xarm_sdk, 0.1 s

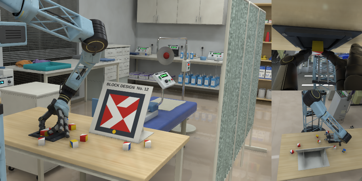R 524 18 36, -72 14 -68, -20 -98 1, 27, tips 0 -27 176, 30 114 166, 0 23 178, -30 106 171. Camera -815 -766 559, 95 23 -20, 24 -97 3
arm.set_servo_cartesian([524.4, 17.6, 36.4, 179.0, 47.5, -12.1])
arm.set_gripper_position(149)
arm.move_thumb(0.0, -27.3, 175.8)
arm.move_index(30.3, 113.5, 166.4)
arm.move_middle(0.0, 22.7, 177.9)
arm.move_ring(-30.3, 105.7, 170.6)

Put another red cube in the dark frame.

arm.set_servo_cartesian([524.2, 17.7, 36.1, 179.0, 47.5, -12.1])
arm.set_gripper_position(172)
arm.move_thumb(0.0, -29.7, 175.9)
arm.move_index(30.3, 114.7, 165.1)
arm.move_middle(0.0, 24.7, 178.0)
arm.move_ring(-30.3, 105.4, 170.8)
